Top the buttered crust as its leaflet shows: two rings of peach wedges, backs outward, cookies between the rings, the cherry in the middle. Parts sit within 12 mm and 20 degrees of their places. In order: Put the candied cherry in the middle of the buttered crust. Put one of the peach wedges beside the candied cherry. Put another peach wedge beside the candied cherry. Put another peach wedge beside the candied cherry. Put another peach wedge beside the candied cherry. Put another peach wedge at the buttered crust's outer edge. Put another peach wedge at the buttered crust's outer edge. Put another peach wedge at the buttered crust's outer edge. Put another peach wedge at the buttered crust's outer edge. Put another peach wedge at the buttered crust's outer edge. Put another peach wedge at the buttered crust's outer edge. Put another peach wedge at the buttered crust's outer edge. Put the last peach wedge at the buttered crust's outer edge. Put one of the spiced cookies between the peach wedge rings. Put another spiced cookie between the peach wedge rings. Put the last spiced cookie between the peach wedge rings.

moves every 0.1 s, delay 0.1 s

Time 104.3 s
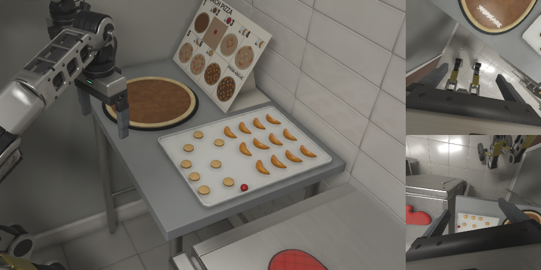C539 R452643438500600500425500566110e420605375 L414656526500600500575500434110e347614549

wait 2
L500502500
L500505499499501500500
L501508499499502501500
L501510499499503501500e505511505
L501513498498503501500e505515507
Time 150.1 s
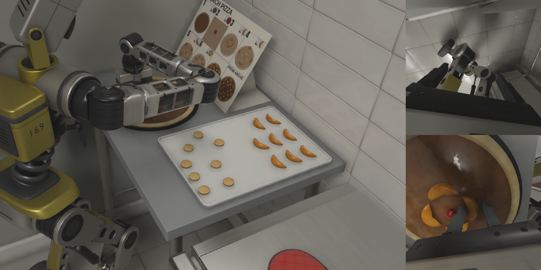C539 R452712561500600500411501454041e508665516 L389763559517597483599484506110e324724525

R500498500
R500490500
R503481499
R514476493
R529475485500498500500
R544483477500497500500e525490456
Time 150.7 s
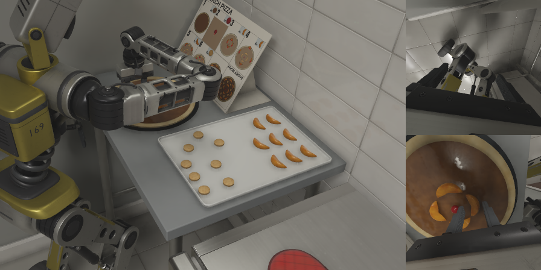C539 R455705560501600500411501454041e509661514 L389763559517597483599484506110e324724525

R554493472499496500500e525494446
R558499470499496500500e521498440
R559500470500496500500
R558500469500496500500
R558501469499496500500
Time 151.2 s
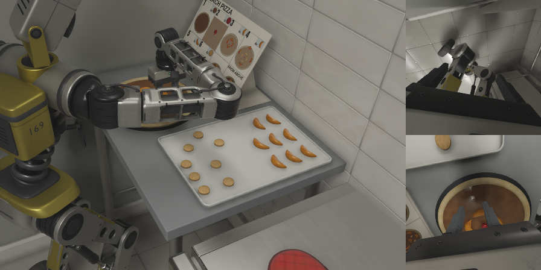C539 R483700546500600501415500448041e521658485 L389763559517597483599484506110e323723525

R558500470499496499500
R559500470500495499500
R559500470500495500500
R558500470500496500500
R558500470499496499500
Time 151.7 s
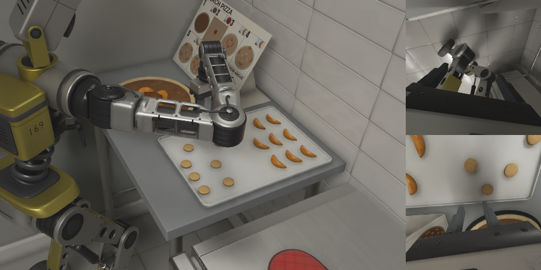C539 R515700529499600501419500441041e520658458 L389763559517597483599484506110e323723525

R558500471500496499500
R556502472500496499500
R551506474500496499500
R538512481500497500500
R524516488
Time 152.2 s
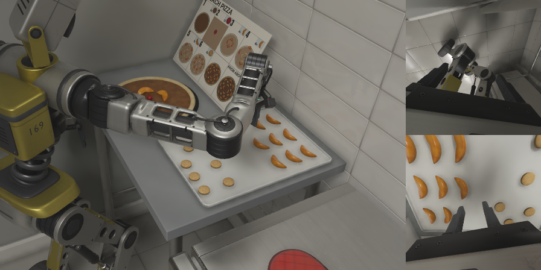C539 R546701514500600500424500435041e517657448 L389763559517597483599484506110e323723525

R511515495499499499500
R503510499
R500505501
hold
hold
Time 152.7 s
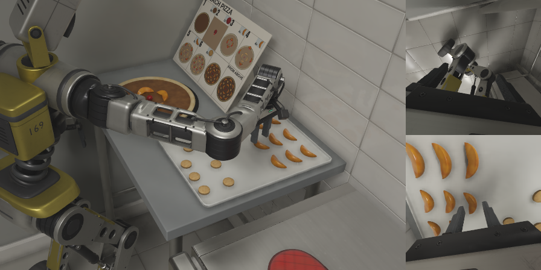C539 R552707510500600500425500434041e517658447 L389763559517597483599484506110e323723525

hold
R501509501
R501517502501501500500
R501516502
R501510500
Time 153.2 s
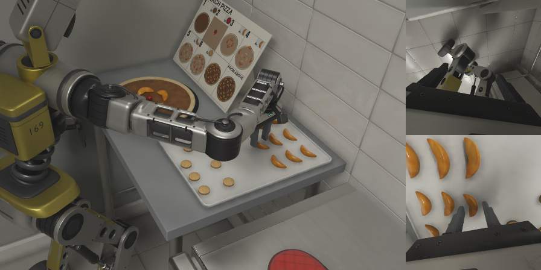C539 R553711511500600500424500434041e517658448 L389763559517597483599484506110e323723525

R500505500
hold
hold
hold
R500500500500500500478
hold
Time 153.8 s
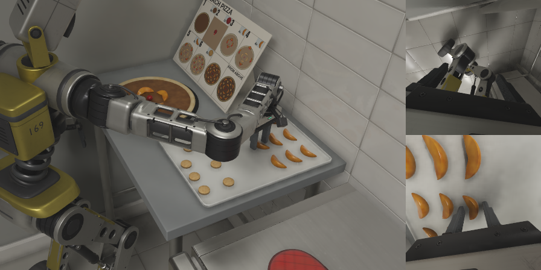C539 R553714511500600501424500435041e517659447 L389763559517597483599484506110e323723525

hold
hold
R500495500
R500485500
R493477506500504500500
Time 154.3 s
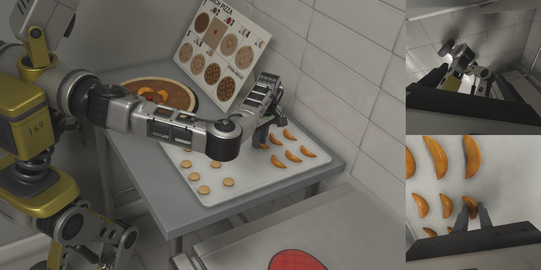C539 R553713511500600500424500435022e517659447 L389763559517597483599484506110e323723525

R480473516500510500500
R466478528500517501500
R455488538501523501500e507499519
R449497543501526501500e507500524
R447499544501527502500e507503529
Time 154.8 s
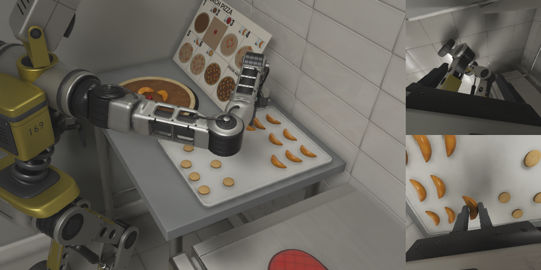C539 R539702522500600501411501454022e519658453 L389763559516597483599484506110e323723525

R447500544502527503500e506504534
R447501544502528503500e505502537
R447501544502528503500
R447500544502528503500
R447499543502527503500
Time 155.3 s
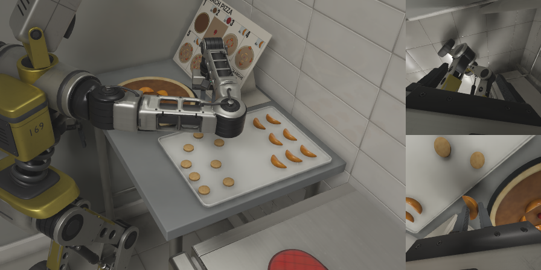C539 R513702543498600504400498499022e522659473 L389763559516597483599484506110e324723525

R447500543502527503500
R448500544502528503500
R448500544502528504500e483501552
R447500544501527504500e477498554
R447500544501527504500e472499553
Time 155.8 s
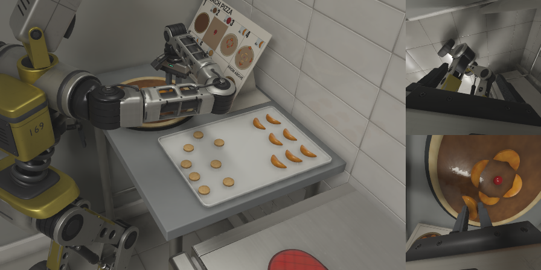C539 R481702569496600509415492552022e516661501 L389763559517597483599484506110e324723525

R449502543501527503500e469500548
R451504541500526503500
R460510534500521503500
R473518523500514502500
R487519512500508501500
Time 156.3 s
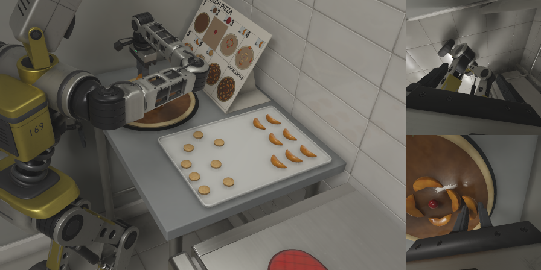C539 R454704591495599510448488585022e499661527 L389763559517597483599484506110e324724525

R496515505
R500509501501501500500
hold
R501501500
hold
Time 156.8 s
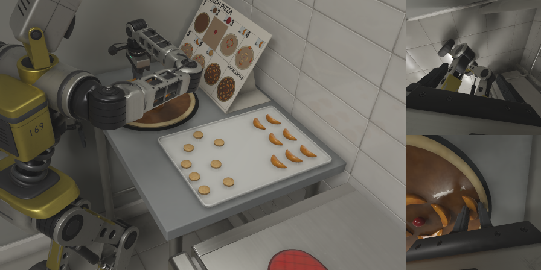C539 R451711594495599511455487588022e495665530 L389763559517597483599484506110e324724525

hold
R500500500500500500510
R500500500500500500508
hold
hold
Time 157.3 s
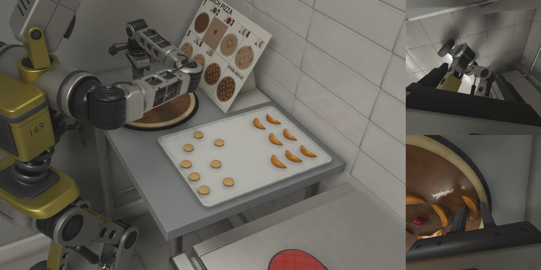C539 R451711595495599511455487588030e495665530 L389763559517597483599484506110e324724525

R500495500
R500486500
R506478494500502500500
R518475482499507501500
R531479471499512501500e528490473
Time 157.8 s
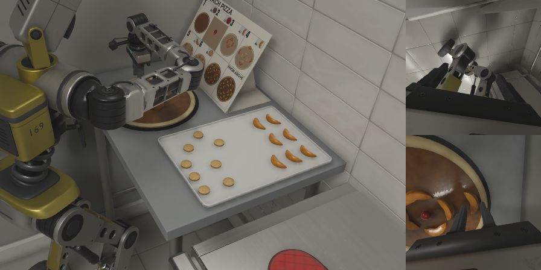C539 R452706594495599511456487589030e496662529 L389763559517597483599484506110e324724525

R541490462498516502500e533496463
R546498457497518502500e534500455
R548501455497519501500
R547500455497519501500
R547500455497519501500
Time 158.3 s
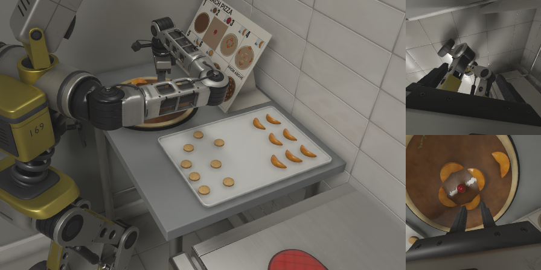C539 R476700571496599510487490599030e513661508 L389763559517597483599484506110e324724525

R548501455497519501500
R548501455497519500500
R547500455497518500500
R547500455497518500500
R547500456497519500500e499494451
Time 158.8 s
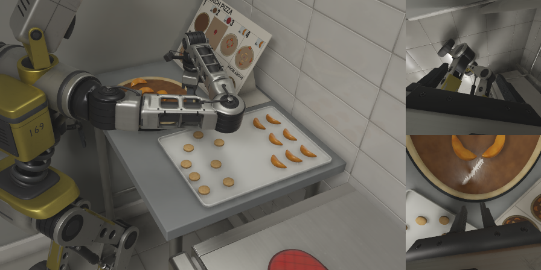C539 R499700549497600507519494598030e522661478 L389763559517597483599484506110e324724525

R547501456497519500500e496491453
R547501456497519500500
R547500456497519500500
R547499456498518499500
R547500455498518499500
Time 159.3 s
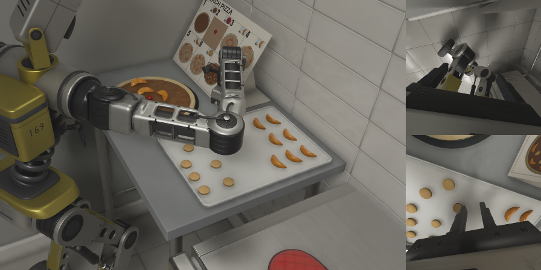C539 R528700523498600503555499583030e519658453 L389763559517597483599484506110e324724525

R547500455498519499500
R548500456498519499500
R546501457499518500500
R543504459499517500500
R536509466499514499500
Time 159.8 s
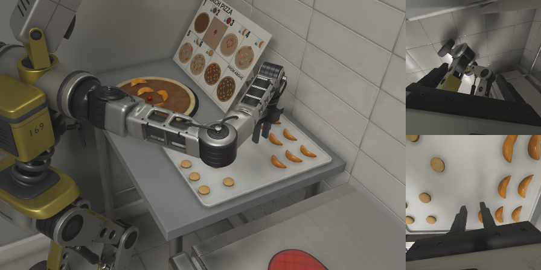C539 R553700499499600501581500559030e514656440 L389763559517597483599484506110e324724525

R525515477500510499500
R514516488500506499500
R506512496
R501507500
hold
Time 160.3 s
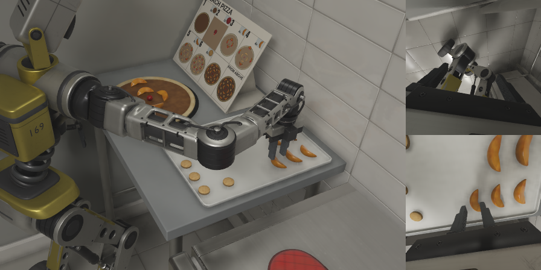C539 R563707490500600500588500548030e513656438 L389763559517597483599484506110e324724525

hold
R500500500
hold
R500505500500502500510
R501513501500507500500
R501516501500508500500
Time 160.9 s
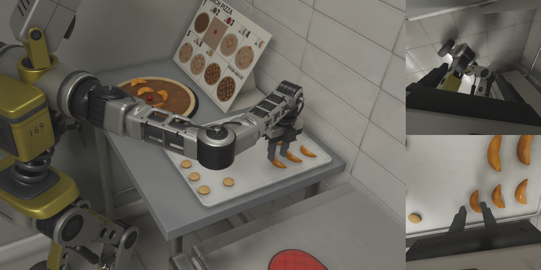C539 R563708490500600500588500547034e513656437 L389763559517597483599484506110e324724525

R500513501
R500507500
R500503500
hold
hold
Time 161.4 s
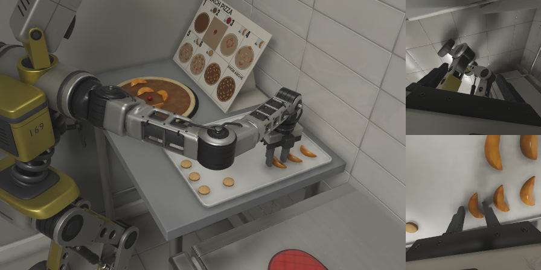C539 R563714490500600500591500541040e513657438 L389763559517597483599484506110e324724525

R500500500500500500478
hold
hold
hold
R500498500
R500490500
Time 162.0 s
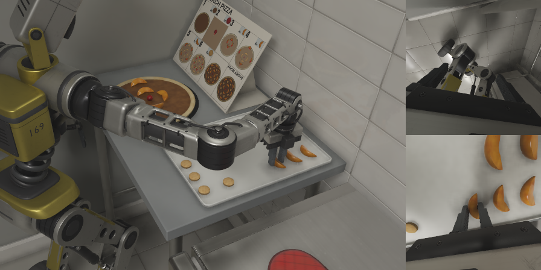C539 R563714490500600500591500541022e513657438 L389763559517597483599484506110e324724525

R499481502500498500500
R491475511500489500500
R483475522500478500500
R476483530500470500500
R472493536500464499500
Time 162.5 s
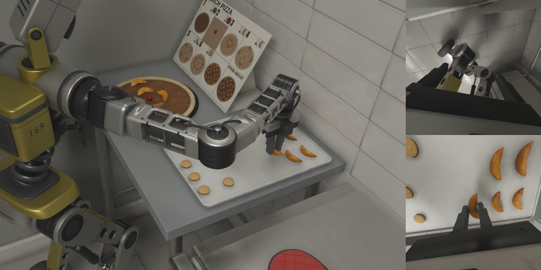C539 R559704495501600500583499555022e514656439 L389763559517597483599484506110e324724525

R470499538500462499500
R470500539500462499500e508502517
R470500538500462499500e509501520
R470500538500461498500e508502522
R470500538500461498500e508503525
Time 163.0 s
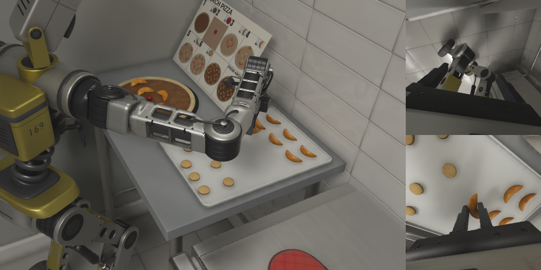C539 R543702515503600501528498596022e517657447 L389763559517597483599484506110e324723525

R471500538500462498500e508502529
R471500538499462497500
R470500538499462497500
R470500539499462497500
R471500538499462497500
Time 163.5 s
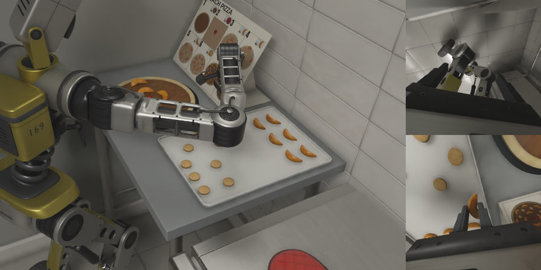C539 R527702536506600503456500590022e521659463 L389763559517597483599484506110e324723525

R470500538498462497500
R470500538498462497500
R470500538498462497500e496498540
R470500538498462497500
R470500538497462497500
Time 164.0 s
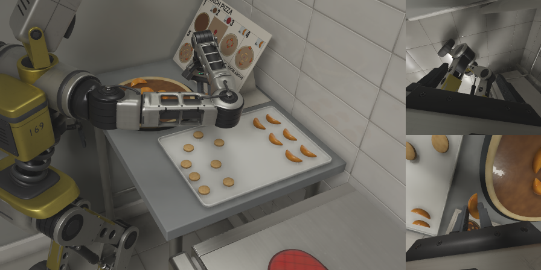C539 R511702557509599505408507538022e521660485 L389763559517597483599484506110e324723525

R470501538497462497500
R472503537497464497500
R474507534497467497500
R480514526498474498500
R486519517499482499500
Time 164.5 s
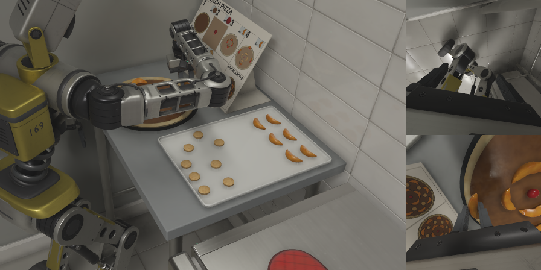C539 R495704577511599505405512470022e514660507 L389763559516597483599484506110e323723525

R494517508499491500500
R498512502
R500506500
hold
hold
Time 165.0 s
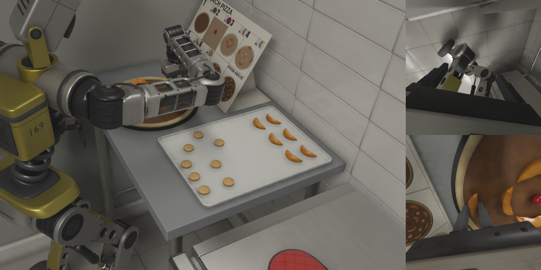C539 R491711581511599506412512455022e511663511 L389763559517597483599484506110e323723525

R500500500500500500510
R500500500500500500508
hold
hold
R500498500
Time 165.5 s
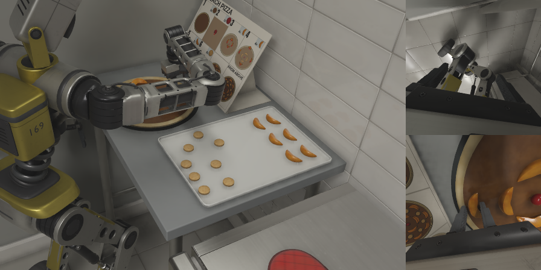C539 R491711581511599506412512455030e511663511 L389763559517597483599484506110e323723525

R500490500e501491500
R501481497
R507477484
R515477470500501501500
R524485457499503502500
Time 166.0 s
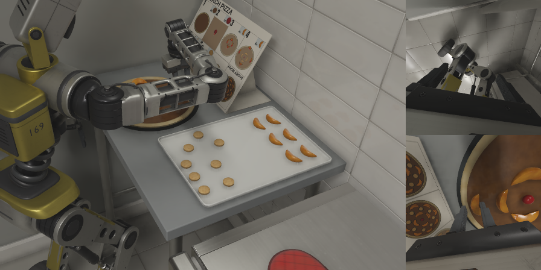C539 R493703577511599506412512455030e513659509 L389763559517597483599484506110e324724525

R531494449498503503500
R538499449498503504500
R544500453498503504500
R549500459498503504500
R553500464498503503500e502497462
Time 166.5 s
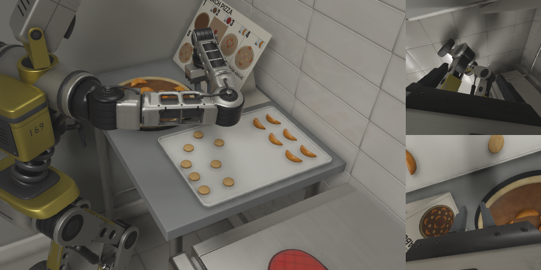C539 R513700551505600503409506460030e521659482 L389763559517597483599484506110e324724525

R557501470498503503500e500495473 Le500499500
R559501477498503503500
R558503484
R554505490499502500500
R542512494
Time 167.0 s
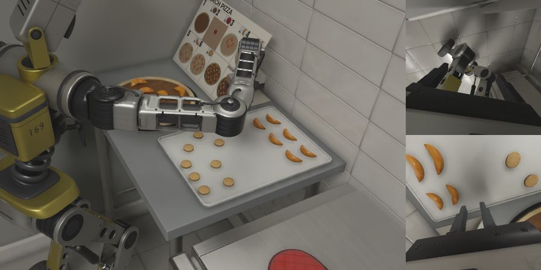C539 R541701539500600501407500464030e522658470 L389763559517597483599484506110e323723525

R527516498500501500500
R513514500
R504509501
R500505501
hold
